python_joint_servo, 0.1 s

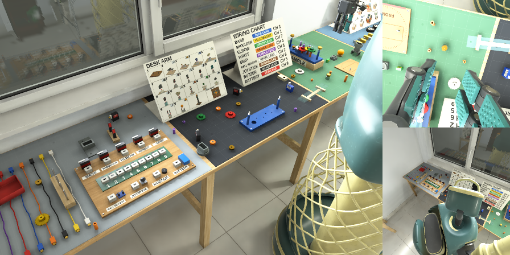R joints 141 -3 25 103 -20 -42 2, 705 15 315, -1 0 -100, -57 82 0, 40. Torso joints 703. Base. Camera -939 693 1017, 75 5 -66, 7 -100 0
arm.servo_j([2.460, -0.054, 0.430, 1.795, -0.342, -0.737, 0.027])
arm.gripper.move(0.040)
torso.move(0.703)
base.move(0.000, 0.000, 0.000)

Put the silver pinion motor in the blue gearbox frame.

arm.servo_j([2.383, -0.051, 0.429, 1.809, -0.424, -0.652, -0.051])
